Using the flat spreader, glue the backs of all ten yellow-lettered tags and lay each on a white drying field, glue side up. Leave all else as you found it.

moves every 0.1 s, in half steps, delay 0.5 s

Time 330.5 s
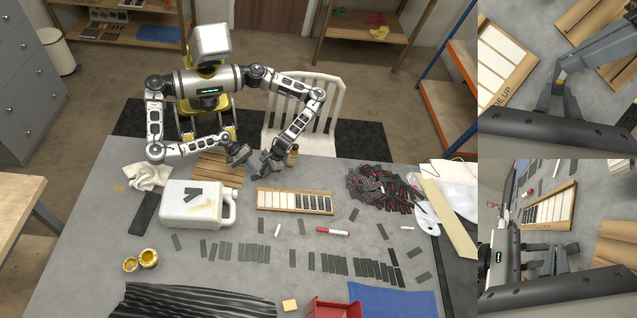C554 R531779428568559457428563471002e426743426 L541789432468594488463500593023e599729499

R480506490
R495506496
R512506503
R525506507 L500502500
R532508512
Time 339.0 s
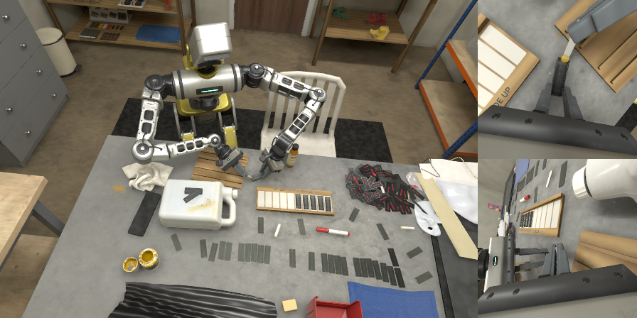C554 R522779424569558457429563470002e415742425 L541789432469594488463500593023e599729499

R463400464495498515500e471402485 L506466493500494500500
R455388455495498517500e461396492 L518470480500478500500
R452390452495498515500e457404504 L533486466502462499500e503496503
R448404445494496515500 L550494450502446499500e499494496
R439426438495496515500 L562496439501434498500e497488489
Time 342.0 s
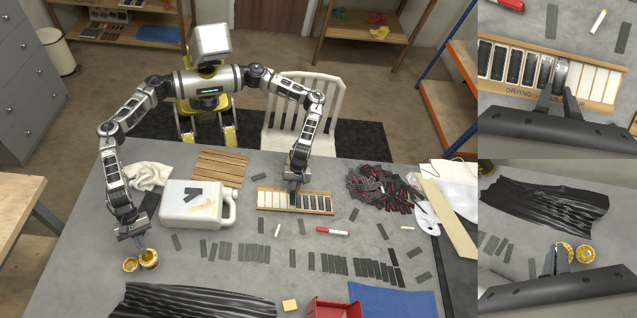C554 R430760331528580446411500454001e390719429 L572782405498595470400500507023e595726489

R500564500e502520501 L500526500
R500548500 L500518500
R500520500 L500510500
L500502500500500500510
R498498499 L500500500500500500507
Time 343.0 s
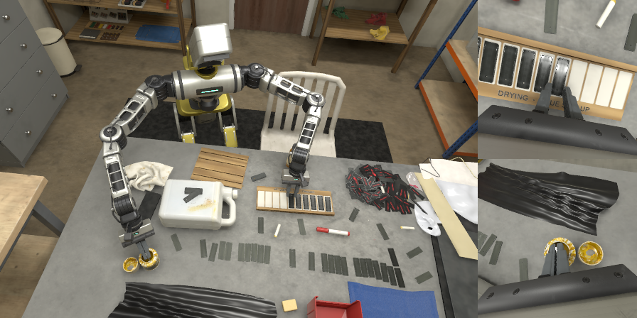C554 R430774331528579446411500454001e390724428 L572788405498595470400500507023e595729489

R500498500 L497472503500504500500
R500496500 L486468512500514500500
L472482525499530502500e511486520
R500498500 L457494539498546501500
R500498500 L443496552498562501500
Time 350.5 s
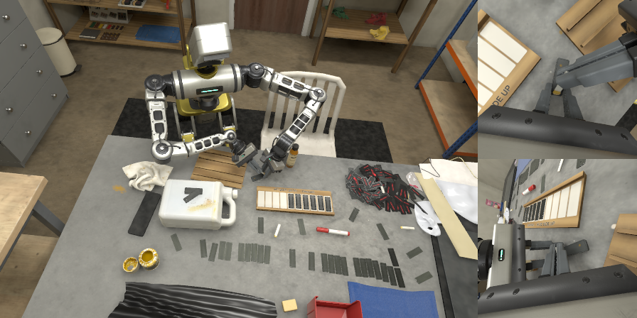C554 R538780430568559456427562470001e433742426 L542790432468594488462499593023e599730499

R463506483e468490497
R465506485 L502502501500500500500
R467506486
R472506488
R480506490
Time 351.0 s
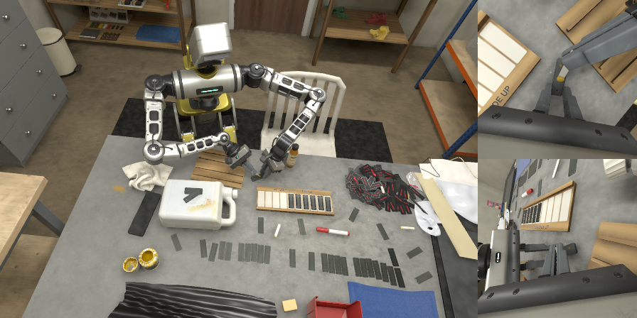C554 R531780427569558457428563470002e425742425 L542790432468594488462499593023e599730499

R497506497
R512506503
R524506509
R530506513e538500499 L500502500
R533506514
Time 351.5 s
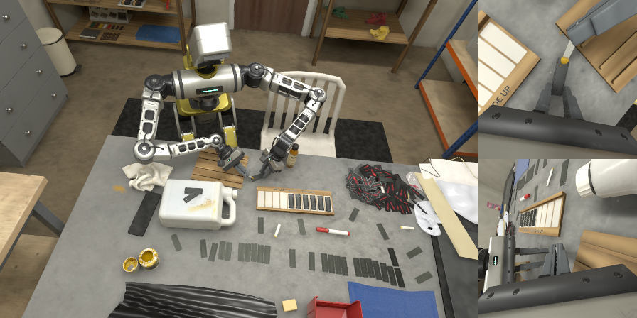C554 R523780424569558457428563470001e417741425 L542790432468594487462500593023e599730499

R533506514
R533506514
R533506514
R533506514
R531506513
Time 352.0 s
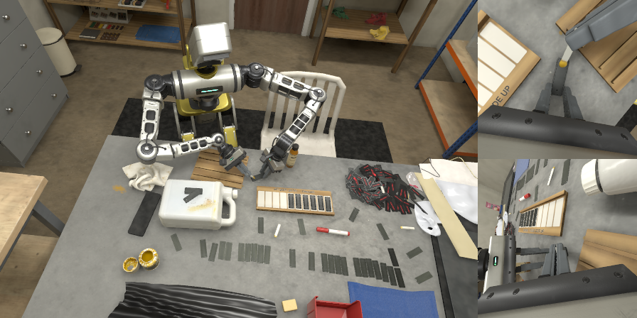C554 R526780425568559456427562470001e421741425 L542790432468594487462500593023e599730499

R528506512e530500505
R520506510
R501506502
R483506493
R472506490
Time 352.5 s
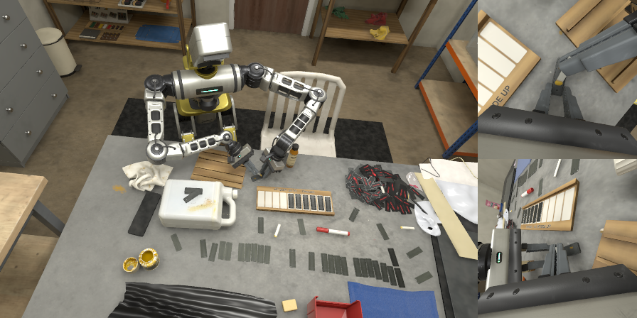C554 R534780428568559456427562470001e430742426 L542790432468594487462500593023e599730499

R465506485
R465506483
R465506483e468490495
R463506483e468486495
R463506483
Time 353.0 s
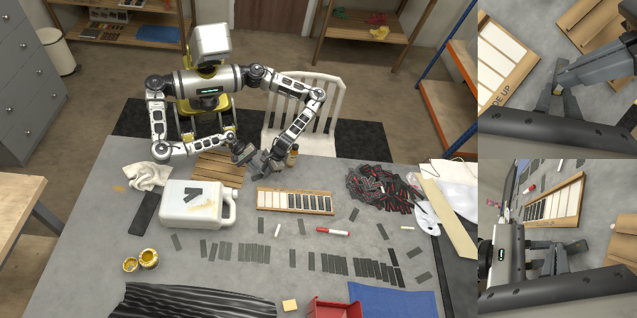C554 R537780430569559457428562470001e432743426 L542790433468594487462500593023e599730499

R465506485
R467506486
R472506488
R480506490
R488506492
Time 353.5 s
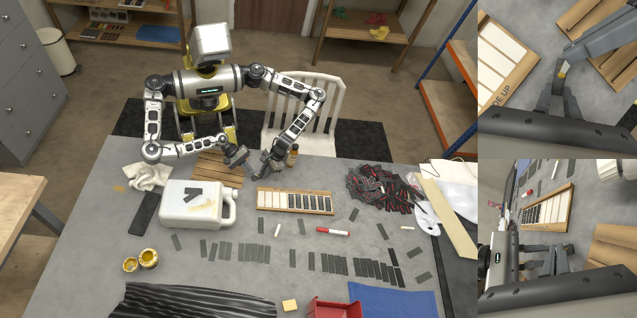C554 R529780427570558458429563470002e423742425 L542790433468594487462500593023e599730499

hold
hold
R502504499
R512504501
R523506507
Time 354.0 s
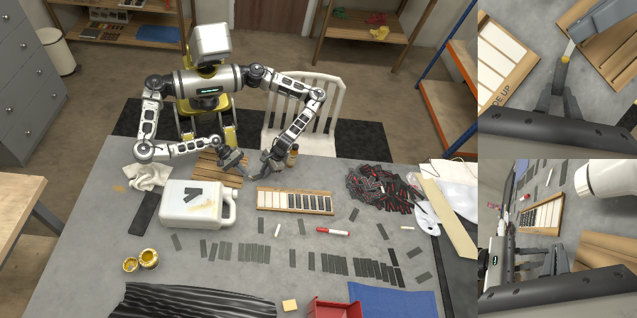C554 R523780424569558457428563470002e416741425 L542790433468594487462500593023e599730499

R528506510e536498498
R531506513
R533506514
R533506514
R533506514
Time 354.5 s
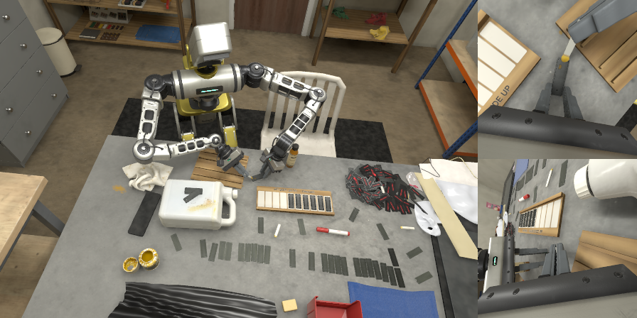C554 R523780424568559457428562470001e417741425 L542790433468594488462499593023e599730499

R533506514
R533506514
R528506510
R521506508e522498502
R502506501 Le501494498
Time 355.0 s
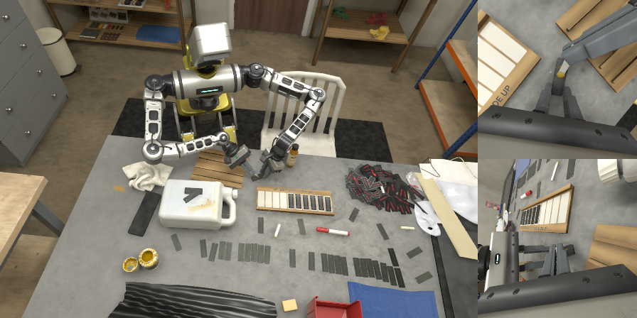C554 R531780427568559456427562470001e426742425 L542790433469594488462500593023e599730499

R483506495
R470506489
R467506486
R465506483
R463504483
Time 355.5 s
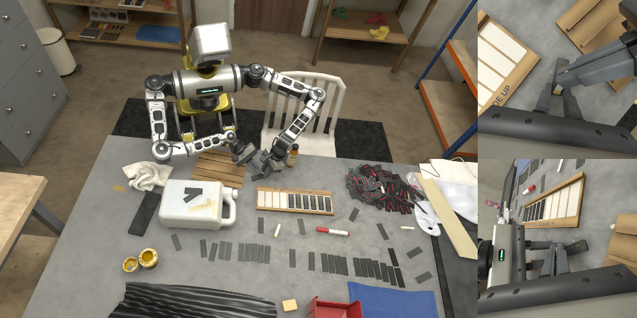C554 R538780430568559456427562470001e434743426 L542790433469594487462500593023e599730499

R463504483e468486495
R465504483
R465504483
R467506486
R472506488
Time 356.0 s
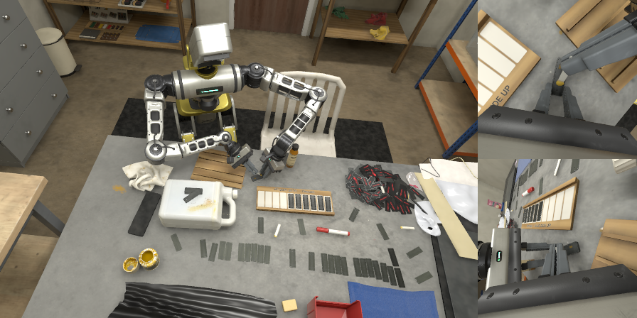C554 R532780428569558457428563470002e427743426 L542790433468594487462500593023e599729499

R480506490
R495504496
R512504503
R525504507
R530506511e538500499
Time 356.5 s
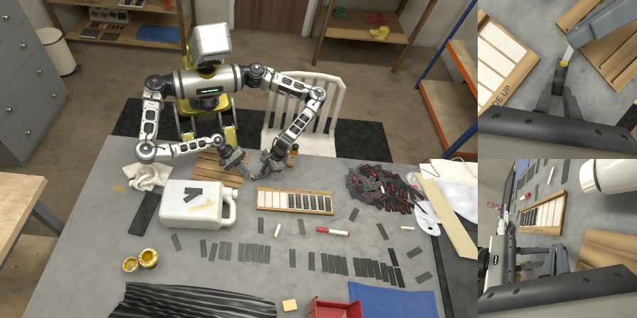C554 R524780425569558457429563470001e418741425 L542790433468594488462500593023e599729499

R532506512e537502501
R533506514e539504503
R533506514e539504503
R533506516
R533506514
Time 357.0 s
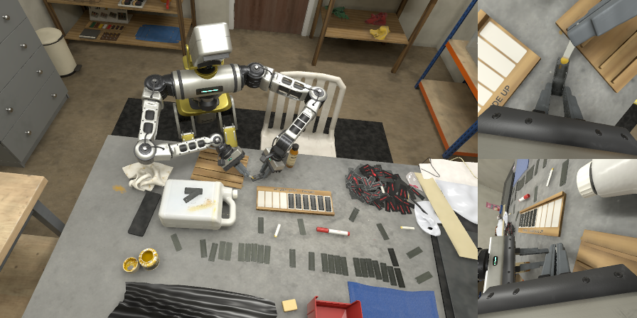C554 R524780425568559457428562470001e419741425 L542790433469594488462499593023e599729499

R533506514
R530506511
R521506508
R502506501
R485506494
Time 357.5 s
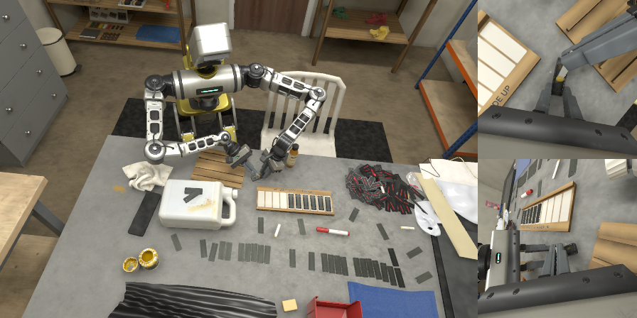C554 R532780428568559456427562470001e428742425 L542790433469594487462500593023e599729499

R472506490e473492494
R465506485
R463506483
R465506483
R465504483
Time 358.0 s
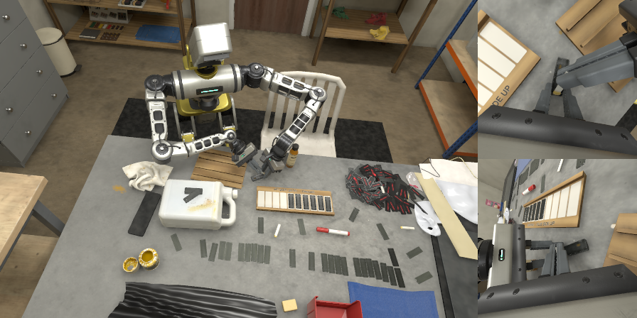C554 R538780430568559456427562470001e433743426 L542790433469594487462500593023e599729499

R463504483
R465506483
R467506484
R472506488e476486497
R478506489e486488498
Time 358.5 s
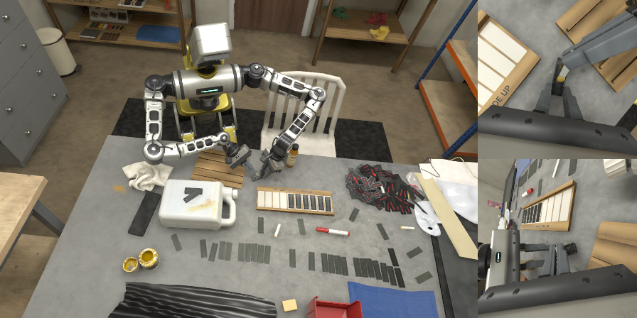C554 R531780428569558457428563470002e425742425 L542790433469594487462500593023e599729499

hold
hold
hold
hold
R490482493
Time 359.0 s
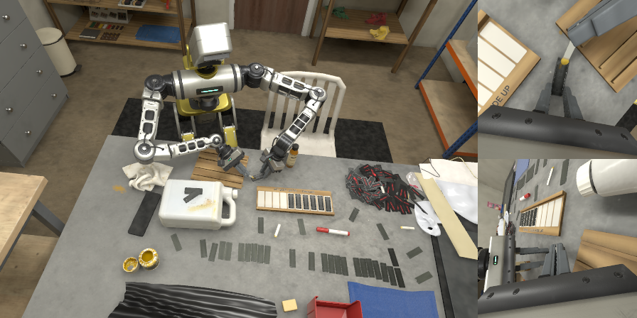C554 R523780424569558458429563470002e417741425 L542790433468594488462500593023e599729499

R481456486498502506500 L500498500
R473420473497500510500 L501482498500498500500
R463400462496498513500e470402487 L504466493500494500500
R457388456494498515500 L514470479500480500500
R452388452495498517500 L525484466501462498500
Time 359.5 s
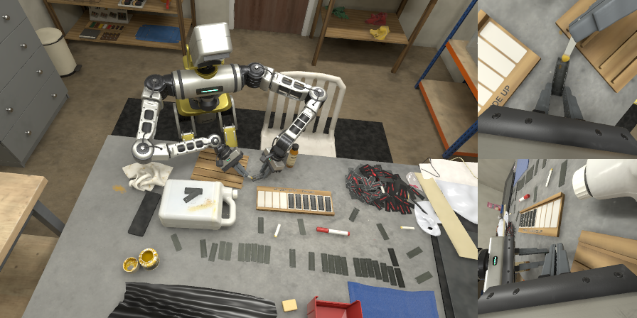C554 R522780424569558457428563470002e416741425 L542790433468594488462500593023e599729499

R445404446495496517500 L535492452501446498500
R439426438495496515500 L542494442501434498500
R428456426496498513500e443462523 L546496436502428499500
R418480417495498515500 L548496437503426497500
R408494408494498515500 L547496439503428497500
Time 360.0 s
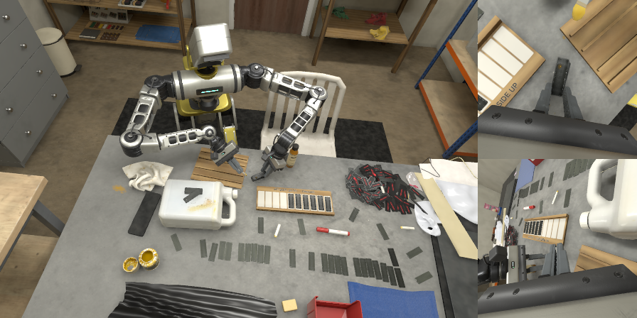C554 R514759416564563456423555468001e409722423 L543785431469594486456499590023e599728499

R404500403494498515500 L546496445501432496500
R400502400495498517500 L536496456501446498500
R400502400495496517500 L523496471501464498500
R400504401493496517500e475500515 L513498485501482498500
R400504401493498517500
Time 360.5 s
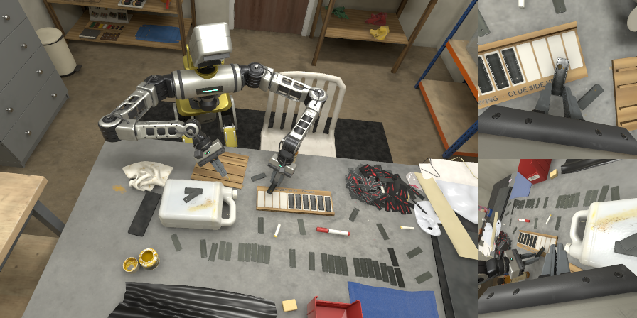C554 R495741398555570454417541463001e393708428 L555783415484595473412499548023e597727494

R402500400493498517500
R402504400493496517500
R405518405492496519500
R408536410492498519500
R418558417493498517500e523514486
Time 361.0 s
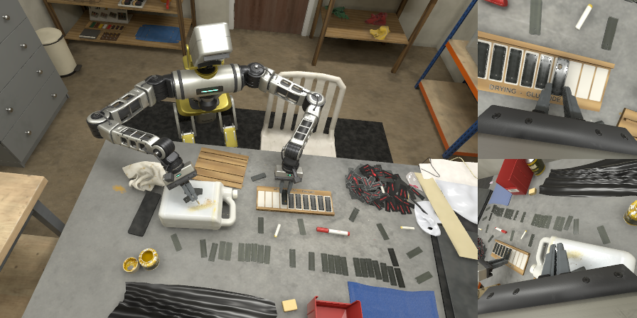C554 R469742370545575452413527459001e382710433 L563782405498596471400500507023e594726487

R429570429494498515500e525522485
R447562447494498513500
R465546464497500510500
R485522481498500506500
hold
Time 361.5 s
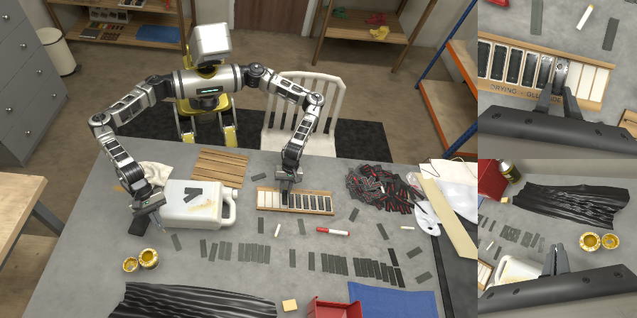C554 R442746344535579449411510455001e384713432 L563782405498596471400500507023e594726487

R502500501
hold
R500502500 L500502500
R500514500 L500514500
R500530500 L500526500
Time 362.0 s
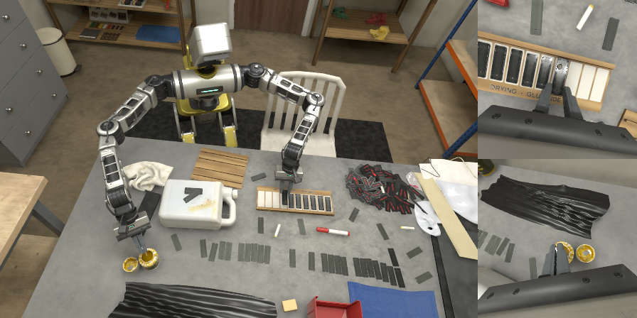C554 R429760331528580447411501454001e390718428 L563782405498596471400500507023e594726487

R500546500 L500530500
R500556500 L500524500
R502550501498500499500 L500514500
R500538500 L500504500500500500510
R498520499 L499500502500500500507
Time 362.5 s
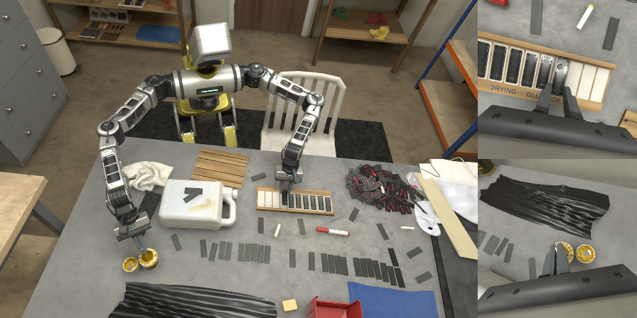C554 R430761331528580447411500454001e390718428 L563783405498596471400500507023e594727487

R500506500
hold
R500496500 L500498500
L498482501500502500500
R500498500 L494468505499508502500e507478506
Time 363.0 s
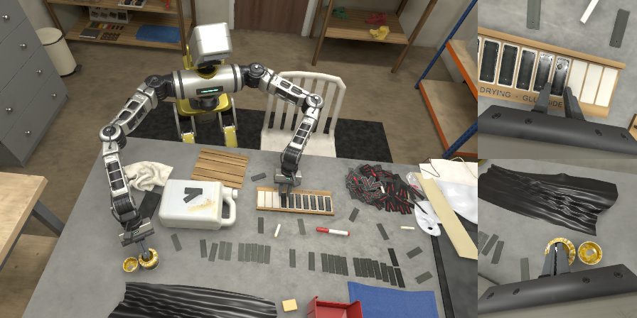C554 R430773331528579446411500454001e390724429 L563788405498596471400500507033e594729487

R500498500 L487474517498522501500e510486515
R500496500 L476488532498538501500e512496522
L463498547499554502500
R500498500 L454498555498566501500
L451498561498572501500
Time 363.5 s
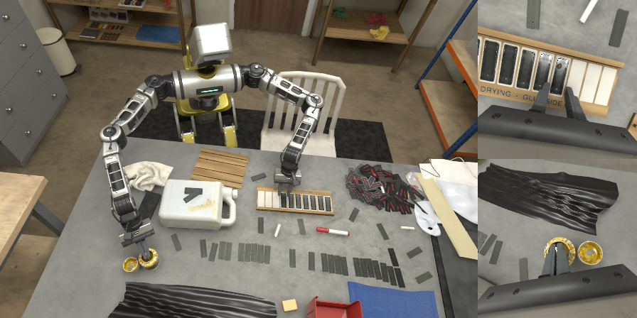C554 R430774331528579446411500454001e390724429 L563787405498596471400500507030e594728487

R500498500 L452498563499574502503
R500498500 L453498561499572502500
L456498556499566504500
R500498500 L468500545499552504500
R500498500 L478500531499536502500
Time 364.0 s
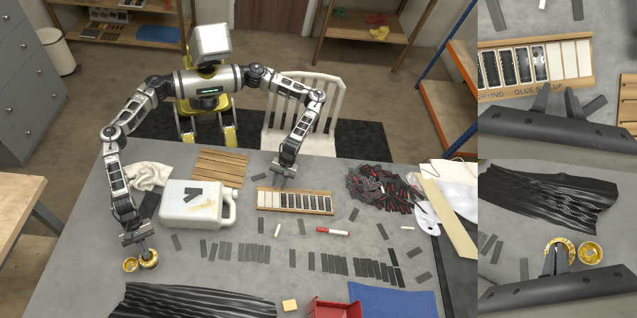C554 R430773331528579446411500454001e390724429 L555783415485595472411500546030e597726494

R500496500 L489500516500518500500
L496500505
hold
hold
hold
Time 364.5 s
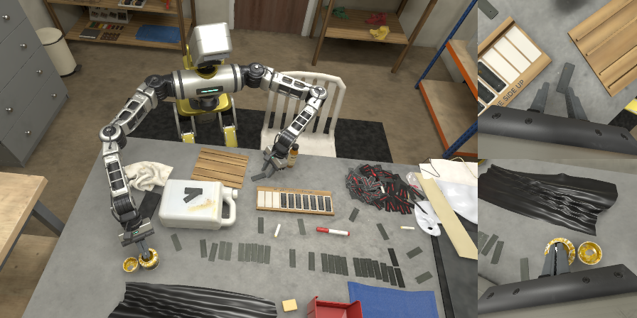C554 R430772331528579446411500454001e390724429 L543783430470594485455500589033e599727499

R500498500
hold
R500496500
hold
R500498500
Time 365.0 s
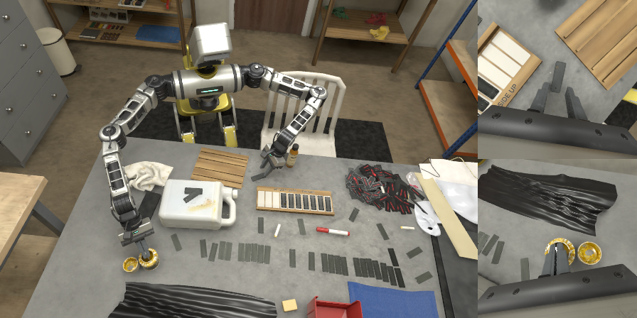C554 R430772331528579446411500454001e390724429 L542783433468594488462500593033e599727499

R500498500
hold
R500498500
R500494500
R500474500
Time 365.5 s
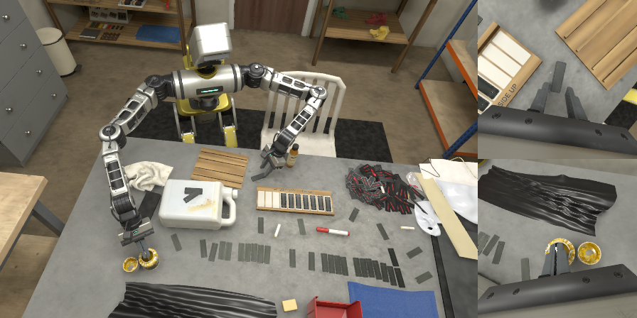C554 R430771331528579446411500454001e390723429 L542783432468594487462500592033e599727499

R501452502e496474499
R510430509501500498500e493462504
R521420521503502497500
R541422539504502493500
R558436557503502488500
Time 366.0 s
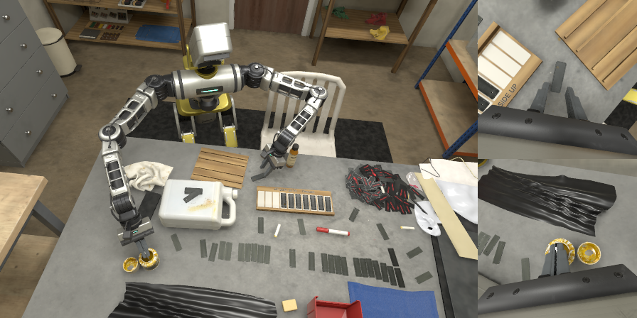C554 R430771331528579446411500454001e390723429 L542783432468594487462500592033e599727499

R576450575505502485500
R588462589507502483500e476482516
R595480595507502483500e484484512
R599494596507502483500
R598500598507502483500
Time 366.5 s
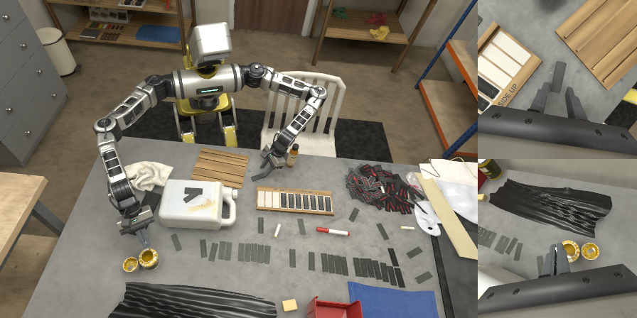C554 R434752336530579447411503455001e387715430 L542783432468594487462500592033e599727499

R598500598505502483500
R598502598507502483500
R599500596507502483500e525494485
R599498596507502483500e535488481
R597500595507502483500e544492478
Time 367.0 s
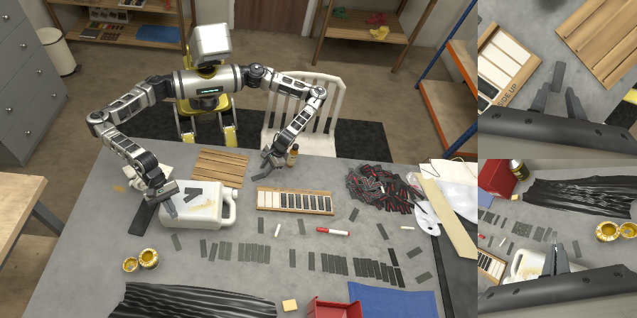C554 R458744360540577450411518458001e381711434 L542783432468594488462500593033e599727499

R593502594507502483500e555500475
R588506589506502485500e562502475
R579524580505504485500
R571548571505504483500
R560574559507502483500
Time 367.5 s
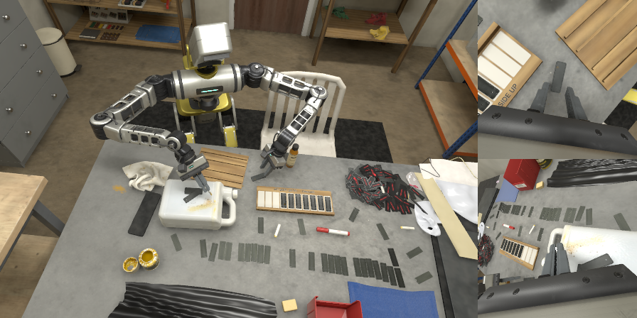C554 R482743384549573452414532461001e387709430 L542783432468594487462500592033e599727499

R550594548506502485500
R543604544505502485500e538584497
R540600541505502485500e536584504
R532578532503502488500
R522554523502500492500
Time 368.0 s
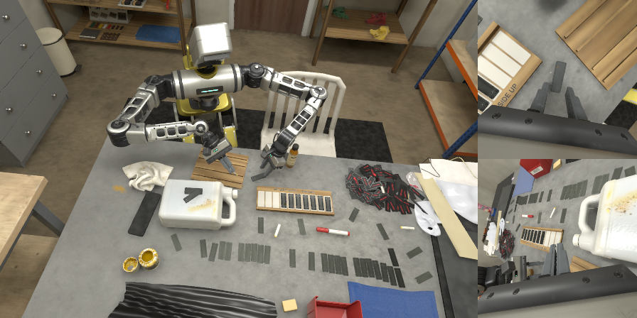C554 R507749410559566454419548466001e403713424 L542783432468594487462500592033e599727499

R511528512
hold
hold
R506500502 L500516500
R517500505 L499530502
